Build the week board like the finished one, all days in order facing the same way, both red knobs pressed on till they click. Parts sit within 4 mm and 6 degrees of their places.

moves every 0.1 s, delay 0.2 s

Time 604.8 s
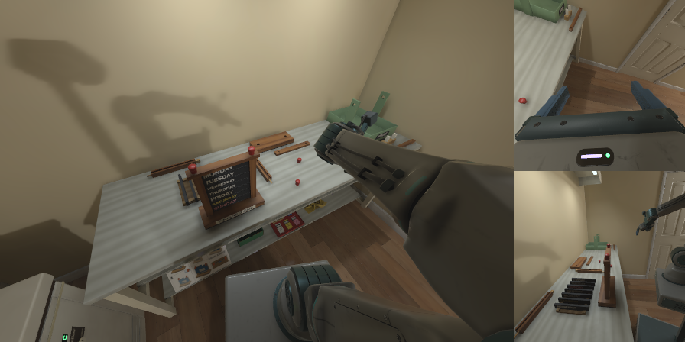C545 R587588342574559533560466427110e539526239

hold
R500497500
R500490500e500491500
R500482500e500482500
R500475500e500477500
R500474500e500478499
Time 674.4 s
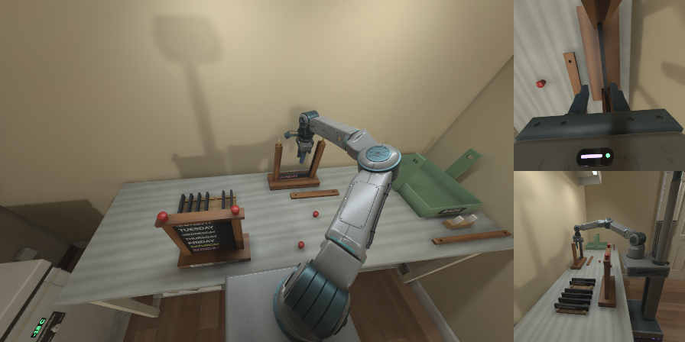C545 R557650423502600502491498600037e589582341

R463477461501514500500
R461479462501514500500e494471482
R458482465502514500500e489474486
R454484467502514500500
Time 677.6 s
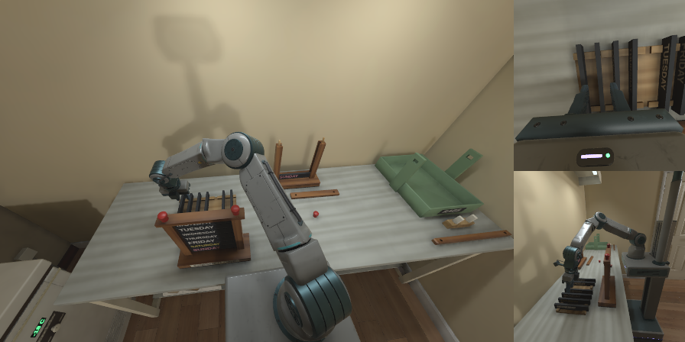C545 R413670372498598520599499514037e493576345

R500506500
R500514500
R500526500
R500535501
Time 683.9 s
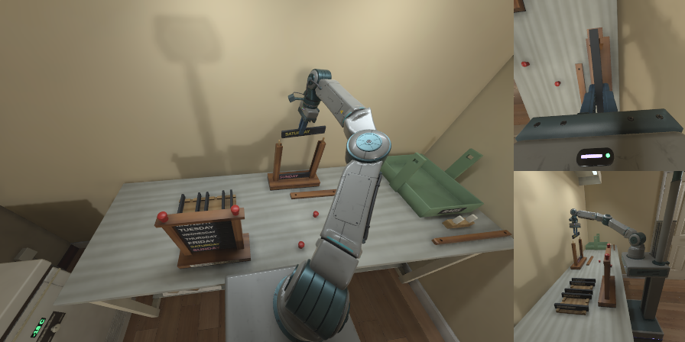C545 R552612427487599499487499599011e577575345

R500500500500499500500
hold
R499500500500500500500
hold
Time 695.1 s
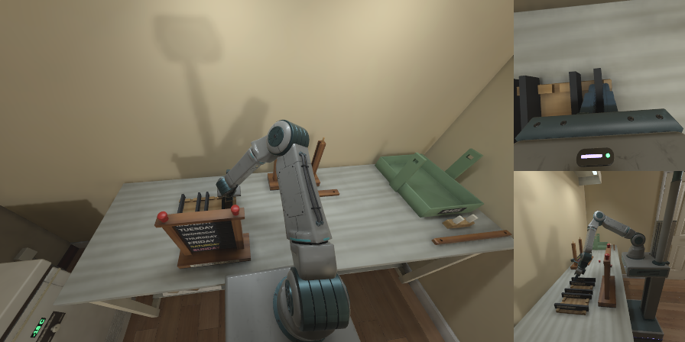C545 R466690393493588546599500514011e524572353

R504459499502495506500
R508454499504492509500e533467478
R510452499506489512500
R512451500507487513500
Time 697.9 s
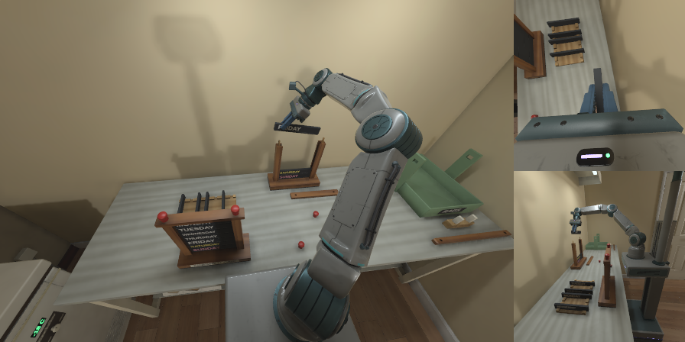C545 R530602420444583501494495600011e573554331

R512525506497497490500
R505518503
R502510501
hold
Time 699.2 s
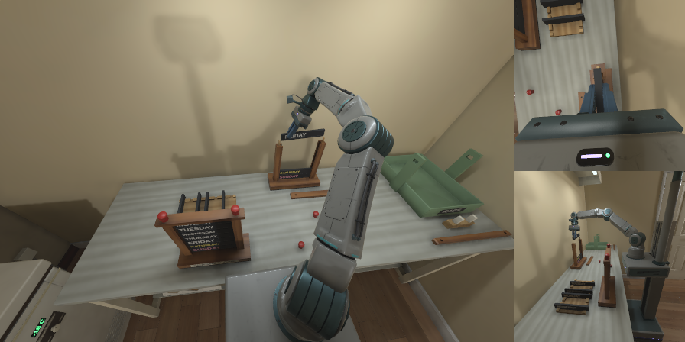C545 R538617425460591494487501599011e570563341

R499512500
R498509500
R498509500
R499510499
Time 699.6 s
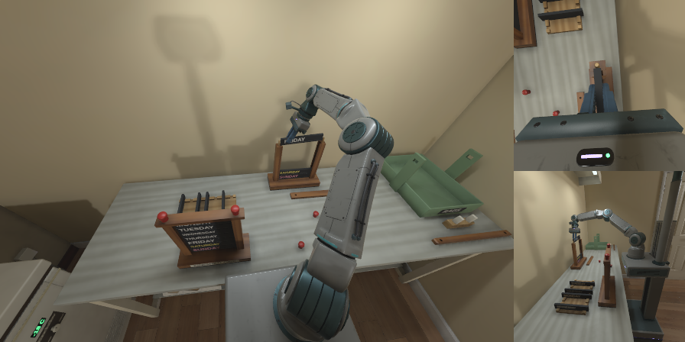C545 R538624425460592494487501599011e570564341

R499511499500500501500
R500514500500500504500
R502519500500500506500
R503527500500500505500
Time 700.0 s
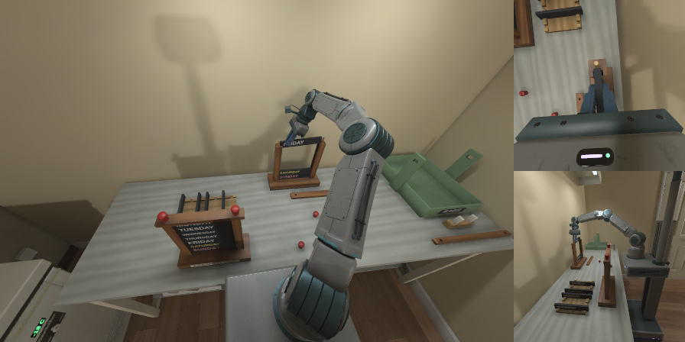C545 R537628425459591494487501599011e571565342

R501533500500500503500e512517506
R499538500
R500539500
R501538500
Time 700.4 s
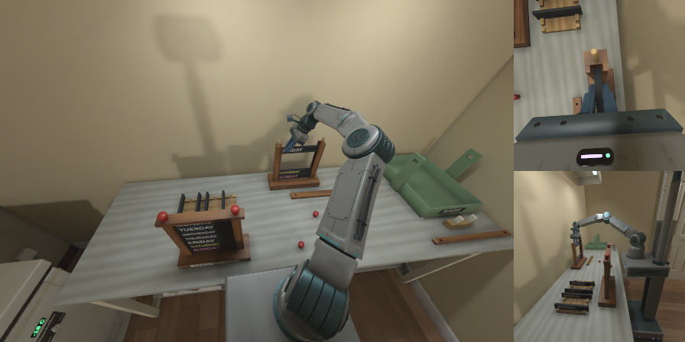C545 R538639425454588493487500599011e576570343

R500539500
R500539500
R500537500
R500531500e504517506
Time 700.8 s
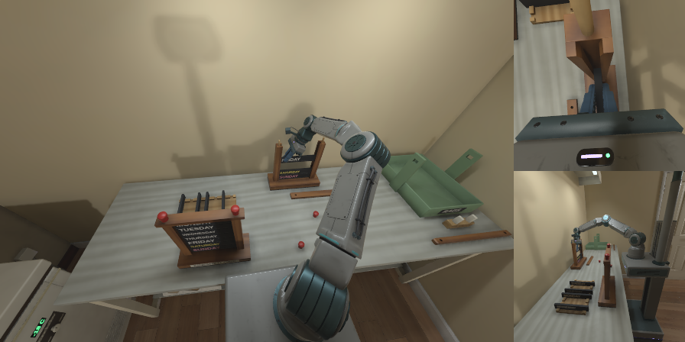C545 R538656425453588494487500599011e578577346

R500523500
R500515500
R500508500
R500504500
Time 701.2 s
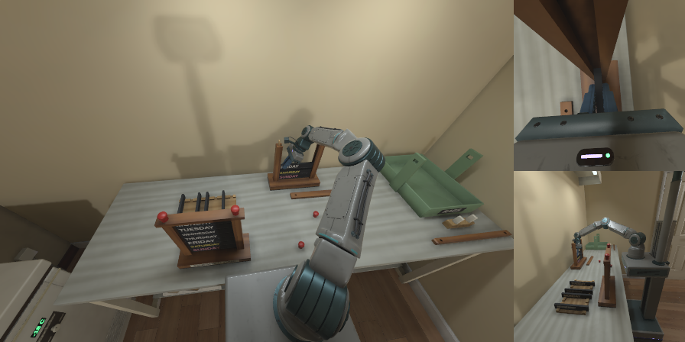C545 R538667425453588494487500599011e579584348

hold
hold
R500500500500500500526
hold
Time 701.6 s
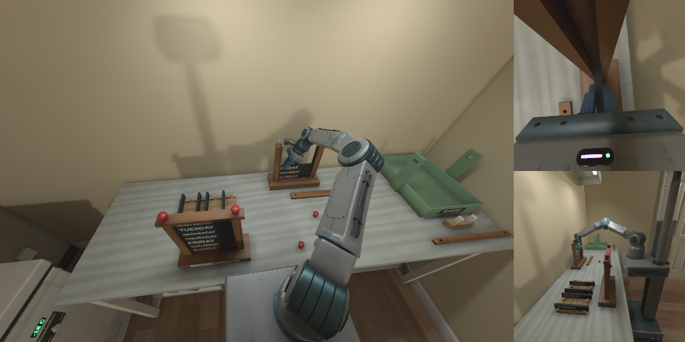C545 R538669425454588494487500599011e579585348

hold
hold
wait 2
R500492500
R500483500
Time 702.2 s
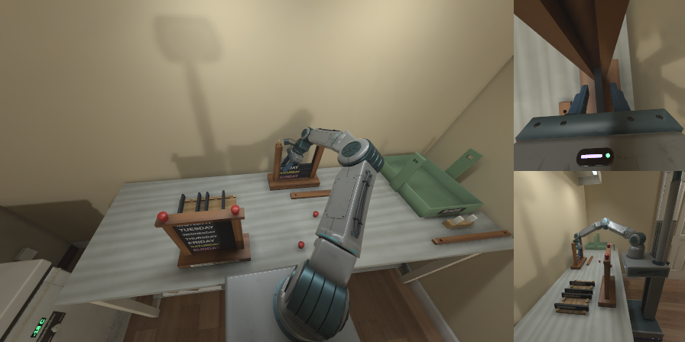C545 R538669425454588494487500599037e579585348

R501469498
R503460494
R506459484
R508465473e512469474
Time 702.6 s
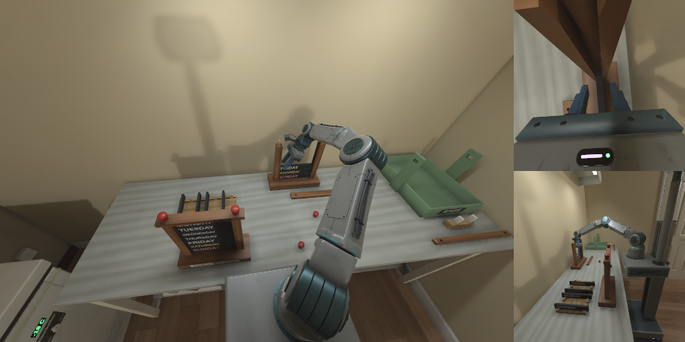C545 R538660424454588494487500599037e579581347

R503474463500501502500e517467466
R496481457502503504500e518466461
R484485458504506508500e517468459
R475486463505509511500e515474461
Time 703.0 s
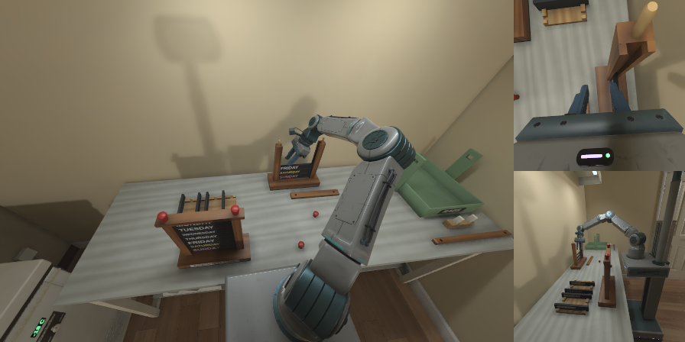C545 R540648413452588495488499599037e582568337

R468488471504512512500e514482467
R465489477504513513500e513488472
R464489482504514513500e511492477
R464490484503515512500e509494480
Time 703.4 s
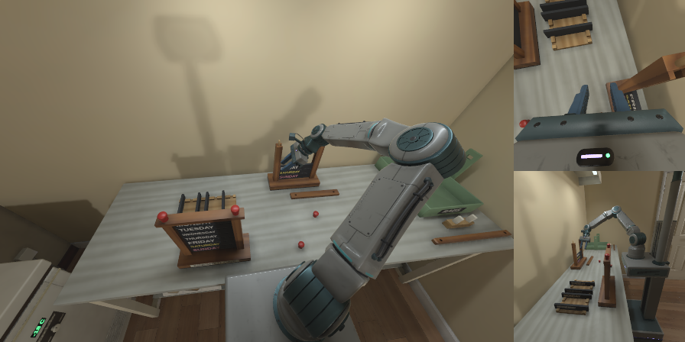C545 R530643398441580508503492600037e589557321

R464492486502516512500
R463493488501516511500
R464493489499517510500
R464494490498517509500
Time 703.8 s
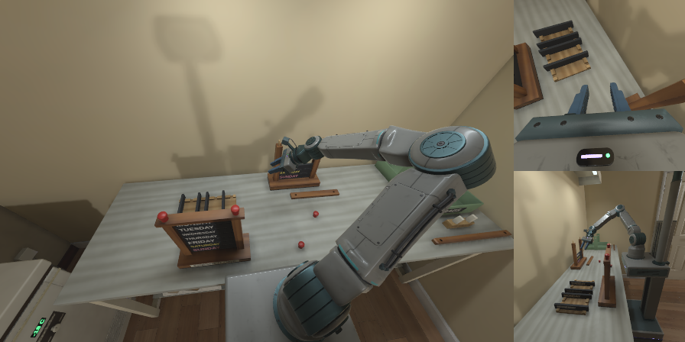C545 R515639392432569525526491596037e593554313

R464496490497518508500
R465497491497518507500
R465498492496518506500
R464499493495518505500
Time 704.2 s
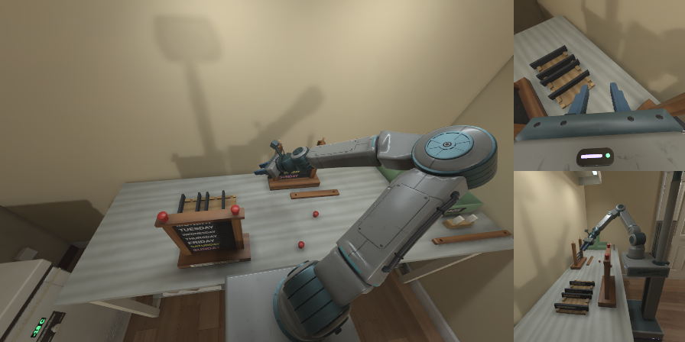C545 R500637387432562540549498587037e592553312

R464500493493518503500
R464501493493518502500
R463502493492518501500e452481517
R462505494491517500500e444480515
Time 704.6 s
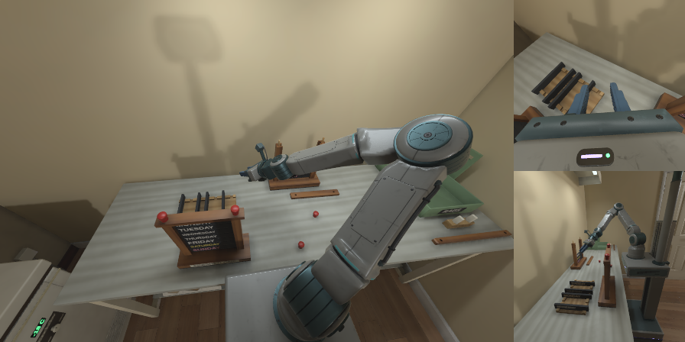C545 R486637384441562551570508571037e585550317

R461507495490517498500e436479511
R461509495490516497500e433482507
R461510496490515496500e433486506
R460512496489515494500e438496510
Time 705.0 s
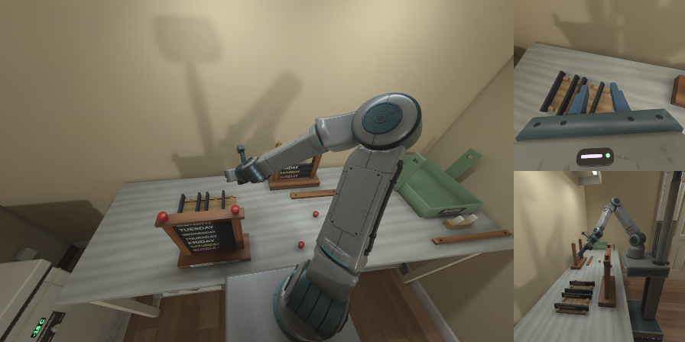C545 R471639382455569556585515550037e563543323

R459516497488514493500e446508519
R459521498488513491500e453521528
R461526500488511490500
R463530501488510489500
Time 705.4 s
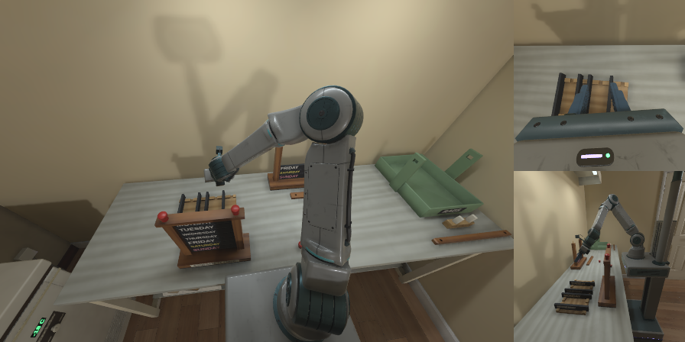C545 R455645381472581552595513530037e538541328

R467536504490508490500
R471539507493505492500
R478538509496503496500
R484533509
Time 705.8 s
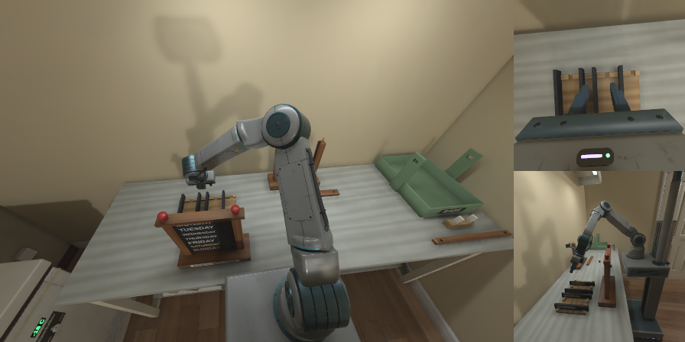C545 R440657382491590542599502516037e520555341

R492522506
R496512502
R500504501500500500500
R500501500
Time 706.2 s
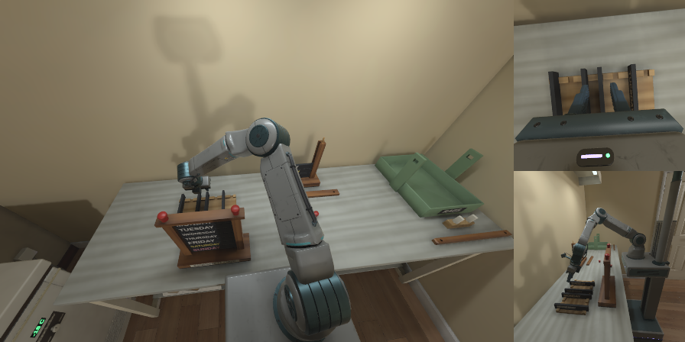C545 R434669385494591540599500514037e510567347

R500500500
hold
R500501500
R500506500
R500514500
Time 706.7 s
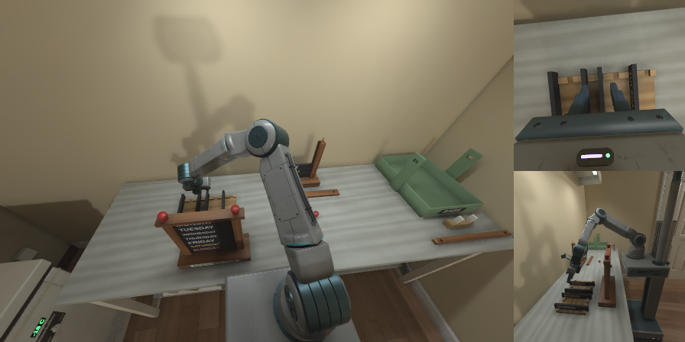C545 R434670385494591540599500514037e509568348

R500525500e495515508
R500534500e492522510
R501538500
R500536500
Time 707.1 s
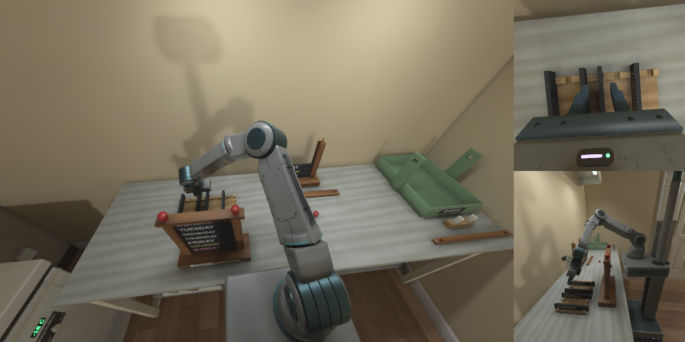C545 R434675385494591540599500514037e508571349

R500529500
R500522500
R501513500
R500507499
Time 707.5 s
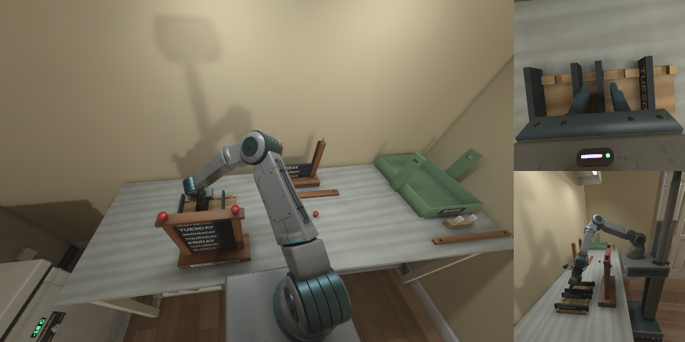C545 R434690385494592540599500514037e504580352

R500502500
hold
hold
hold
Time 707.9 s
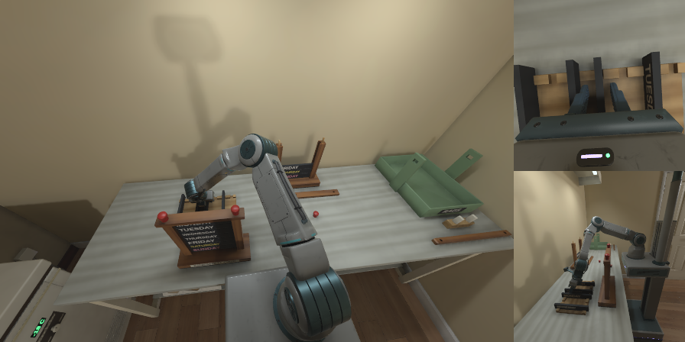C545 R434694385494592540599500514037e503583353

R500500500500500500463
hold
hold
hold
hold
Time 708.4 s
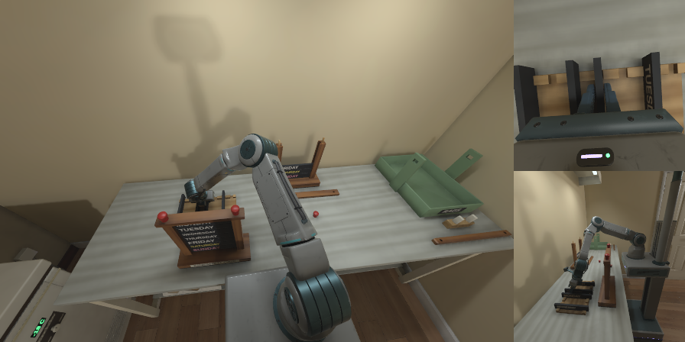C545 R434694385494592540599500514011e503583353

hold
R500495500
R500488500
R500478500
R501471501500499500500
R503463505500498498500
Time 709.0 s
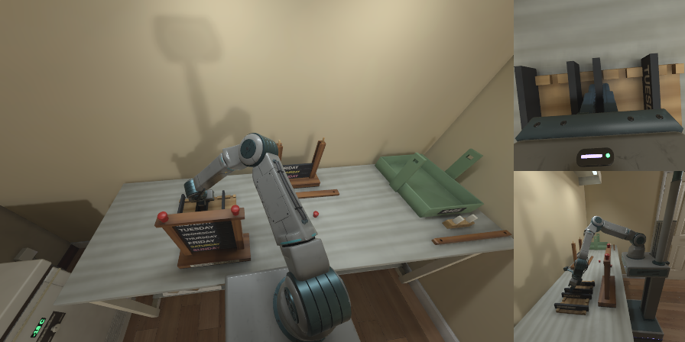C545 R434692385494591540599500514011e504581352

R506458509500497497500
R508452514500495495500e516479494
R512450519500492492500e518481495
R515448521499491491500
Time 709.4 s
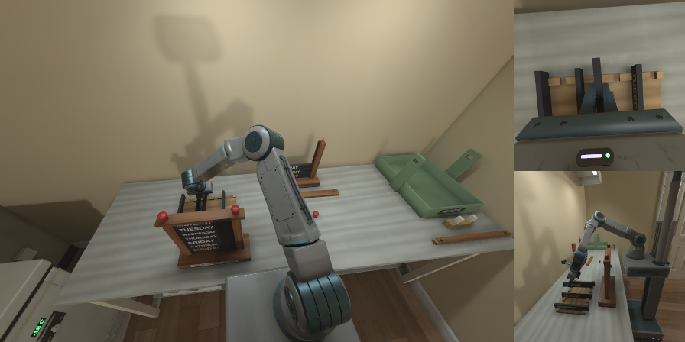C545 R435678387495591540599498517011e508573350

R517449520498490491500
R520449519498489491500
R522449518498489491500
R525450517498489491500
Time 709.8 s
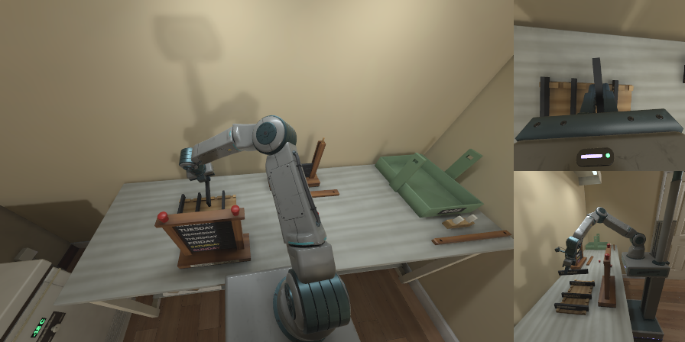C545 R440657395501592539595487529011e515565347

R527451516497489492500
R531453515496488493500
R533455514496488494500e525490494
R536456513496488495500
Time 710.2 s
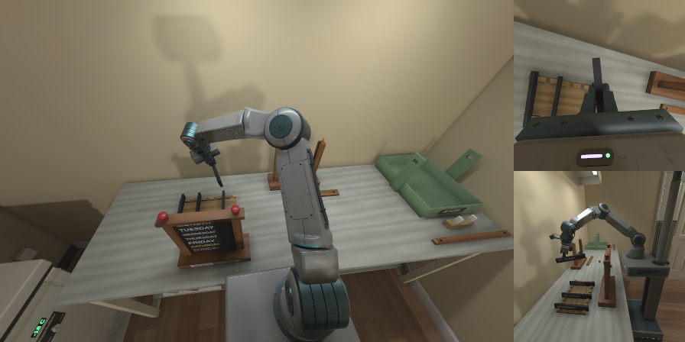C545 R450637402506593537587477544011e523558344

R538458511495488496500
R540460510495487497500
R542463509495486498500
R545466508495486499500
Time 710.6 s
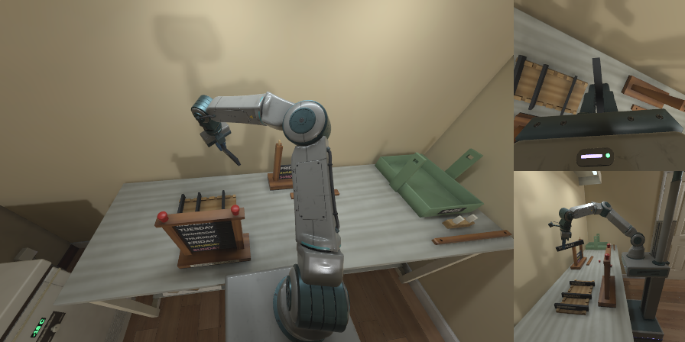C545 R464618407507594533576474559011e534553341

R547468507494485500500
R549472506494484501500
R551475506494484502500
R552480505495484503500
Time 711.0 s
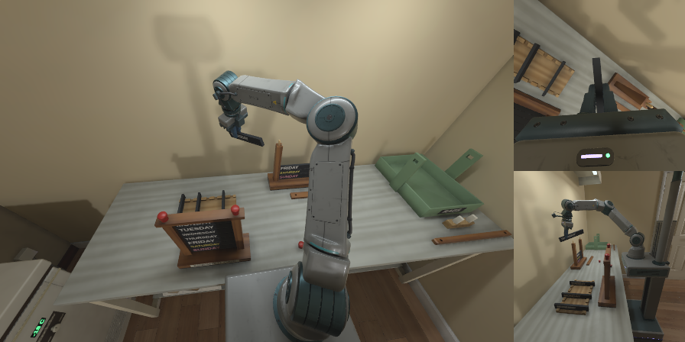C545 R482604411503596527562477575011e546550337

R553484505495483504500
R554489505495482505500
R554494506495482505500
R553500508496482506500
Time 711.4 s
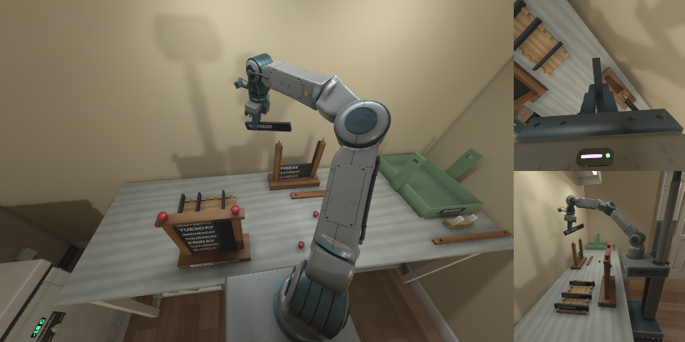C545 R503595413493598519544486589011e561551334

R551506509496482507500
R548514512497481507500
R543522514497481507500
R535529516497482507500
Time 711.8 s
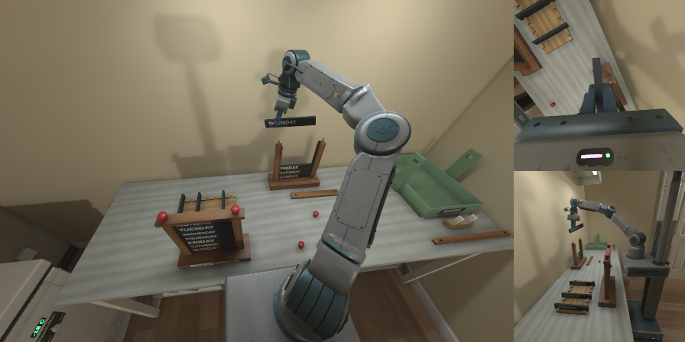C545 R524594416481598509520494598011e574559335

R527533517498484507500
R518532515499487505500
R510528511500491504500
R504518505500495502500
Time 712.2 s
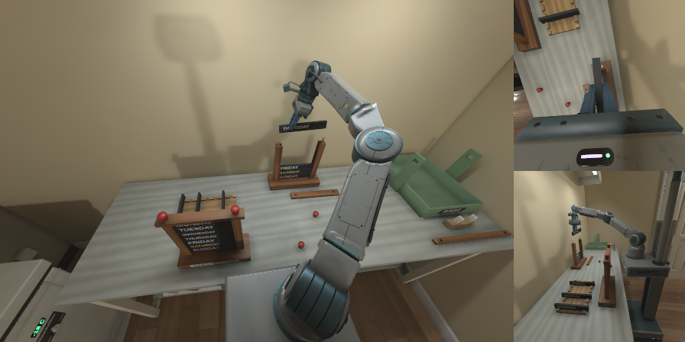C545 R539605423470595499495499600011e579572342

R502509501
R500502500
hold
R500500500
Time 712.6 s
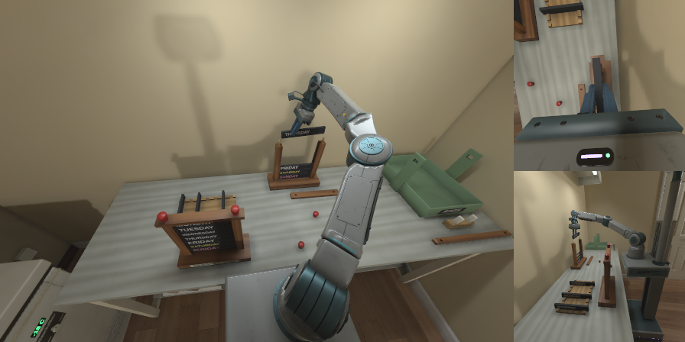C545 R542613426466594496486499599011e580578345

hold
hold
hold
R500507500
R500514500
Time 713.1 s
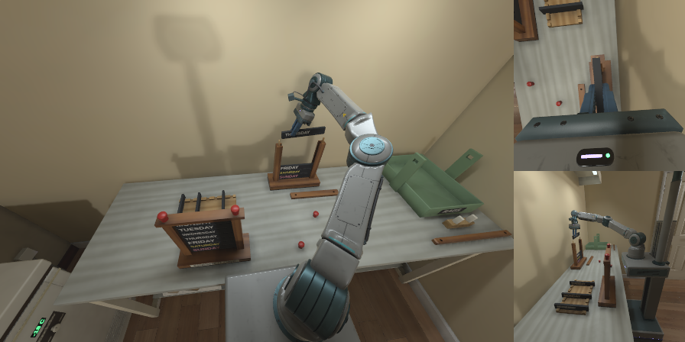C545 R542613426467594496487499599011e580578345

R500519500
R500519500
R500516499
R500512500
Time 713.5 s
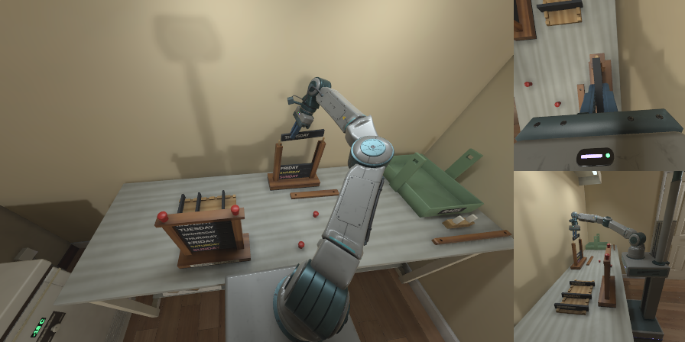C545 R542618426467594496487499599011e582580345

R499510500
R498509500
R498509500
R499510499500500501500
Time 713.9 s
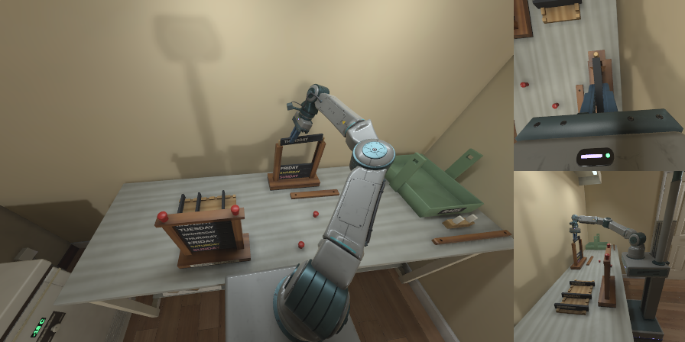C545 R542624426467594496487499599011e584582345

R501514500499500503500
R502519500499501506500
R502526500
R501532500500500503500e511521500
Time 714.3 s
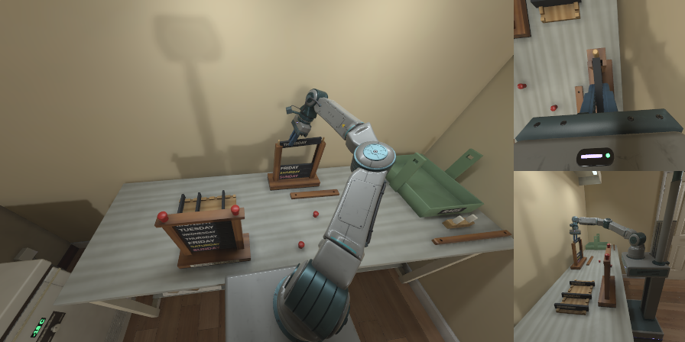C545 R541628426465594496487500599011e586585345

R500537500
R500539500
R500538500
R500536500
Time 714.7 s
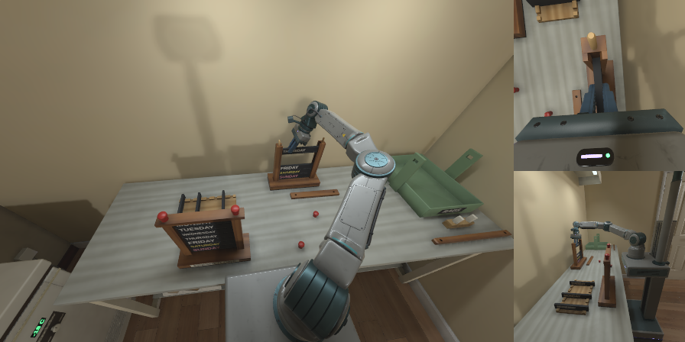C545 R542641426460592495487500599011e590593345

R500531500
R500523500
R500514500
R500509499
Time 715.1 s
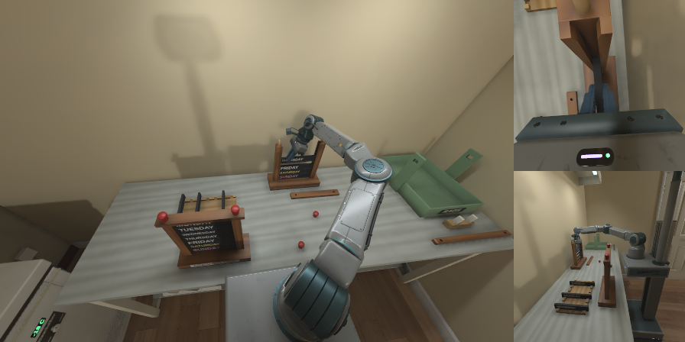C545 R542656426460592495487500599011e592600345

hold
R500501500
hold
hold
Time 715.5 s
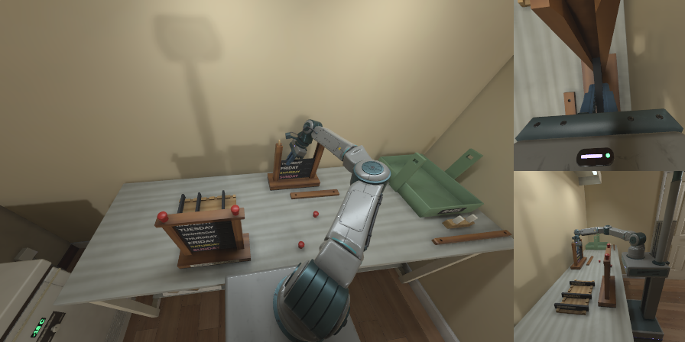C545 R542660426460592495487499599011e592602345

R500500500500500500526
hold
hold
hold
hold
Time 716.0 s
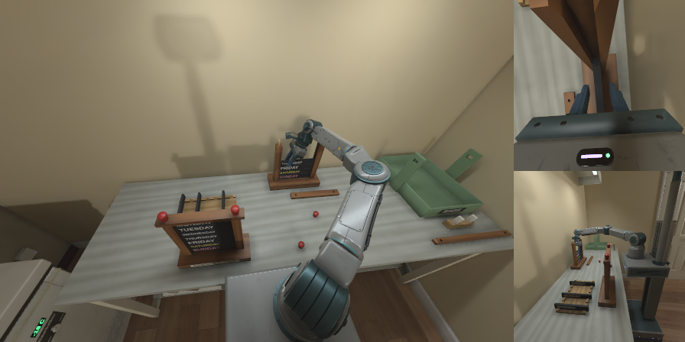C545 R542660426460592495487499599037e592602345

hold
R500492500
R500482498
R500469493
R500462484
R498463471
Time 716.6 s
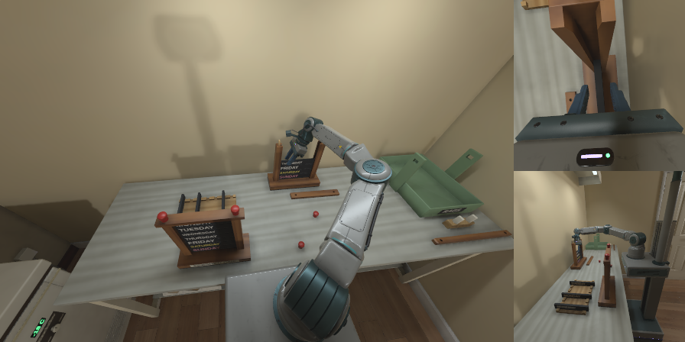C545 R542655426460592495487500599037e592600345

R495470459
R490478453499502499500
R483484453497505498500
R477489459495510496500
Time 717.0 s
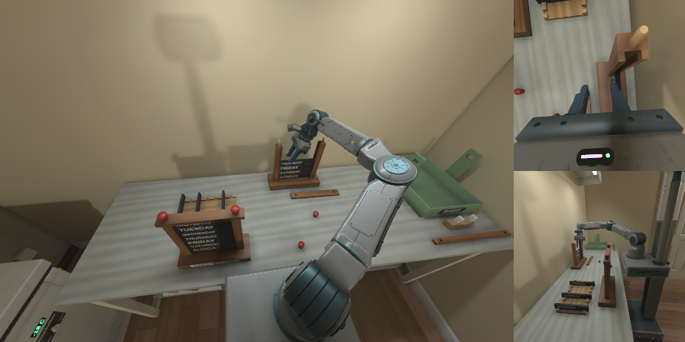C545 R541642413461592496487499599037e598591337

R474492465493513495500
R472494472492515494500
R470496477492516493500
R468498481492517492500
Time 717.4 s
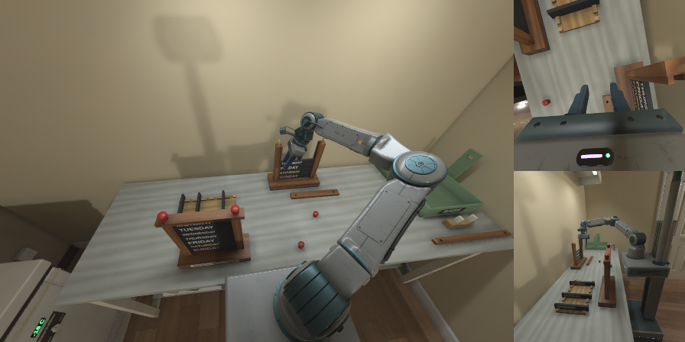C545 R532638396466594494502507600037e602579327

R466499484492518492500e476478508
R464499487493518492500e472480511
R463501488493518492500e468480512
R461501490494518492500
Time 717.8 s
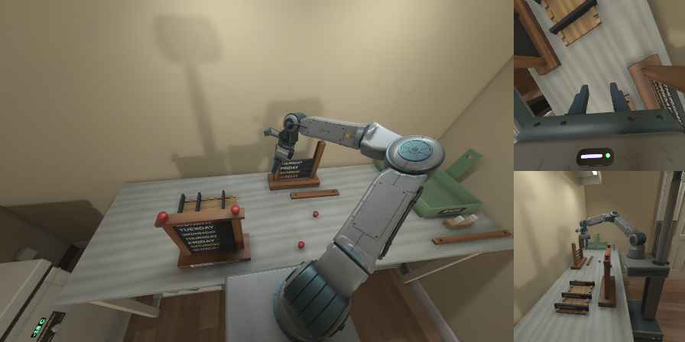C545 R519637389475596492528515595037e594568328

R460502491495518491500
R458503493496517491500
R457504494497517491500
R455505496499518491500
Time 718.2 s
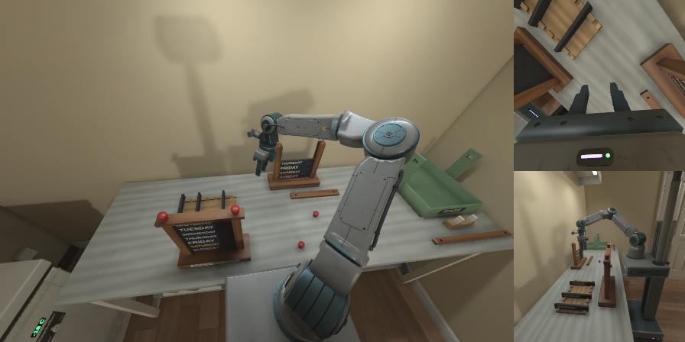C545 R503638384484598489553517583037e579560333

R454506497500518490500
R451507498501518490500
R449508499503518491500
R447509500505517491500
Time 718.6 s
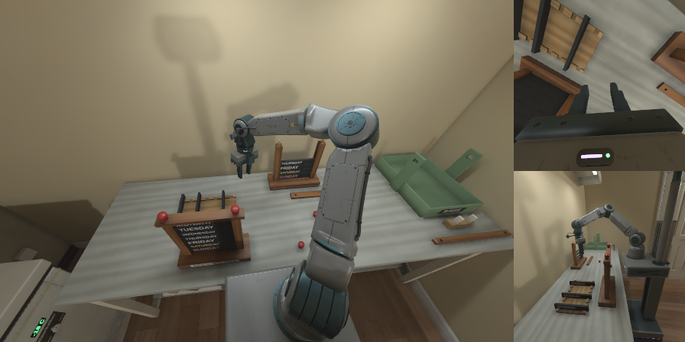C545 R485640382495599491574510567037e559556339

R446510501507516492500
R444512502509515493500
R444513503511514494500
R444513503513513496500
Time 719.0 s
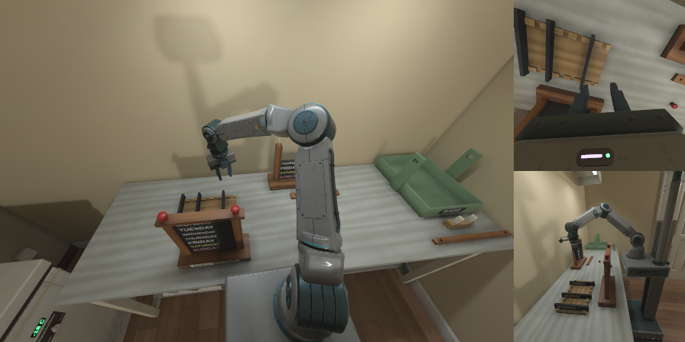C545 R463644382506600498588496547037e536556344

R444514503515512498500
R444515503516510500500
R444517502517508502500e452516494
R444519501517506505500
